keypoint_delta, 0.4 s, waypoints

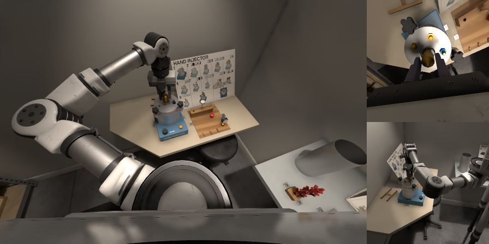R -88 411 444, 0 100 0, 100 0 2, 33. Base. Head -1 55. Camera 624, 0 82 57, 100 0 0

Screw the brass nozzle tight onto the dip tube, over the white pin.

R500499499523500458477500543 B500500500 E500500
